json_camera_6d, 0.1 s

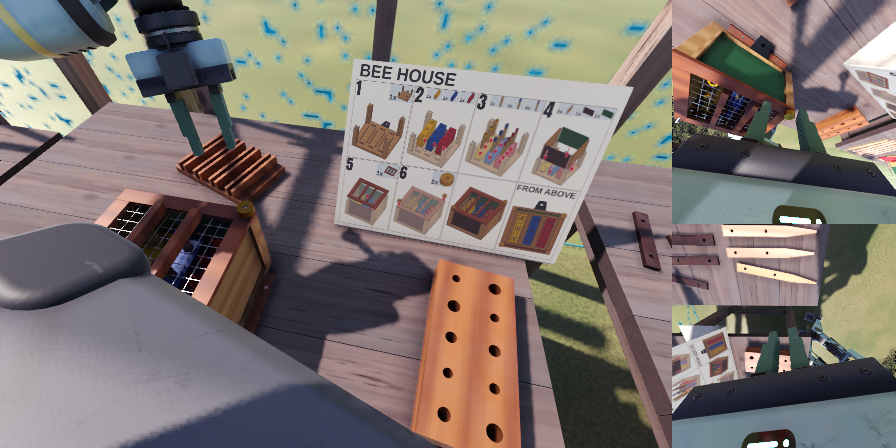R 473 90 159, 0 62 78, 3 78 -62, 14. L -176 -116 426, 16 85 51, 97 -22 6, 36. Base. Head 29 52. Camera 482, 0 -62 -78
{"right": {"position": [0.473, 0.090, 0.159], "rotation": [1.000, -0.023, 0.021, 0.031, 0.781, -0.624], "gripper": 0.014}, "left": {"position": [-0.176, -0.116, 0.426], "rotation": [-0.166, -0.485, 0.859, 0.974, -0.219, 0.064], "gripper": 0.036}, "base": [0.000, 0.000, 0.000], "head": [0.500, 0.899]}

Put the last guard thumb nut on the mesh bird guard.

{"right": {"position": [0.473, 0.090, 0.159], "rotation": [1.000, -0.022, 0.021, 0.031, 0.781, -0.624], "gripper": 0.014}, "left": {"position": [-0.184, -0.129, 0.432], "rotation": [-0.289, -0.395, 0.872, 0.934, -0.315, 0.167], "gripper": 0.036}, "base": [0.000, 0.000, 0.000], "head": [0.500, 0.899]}
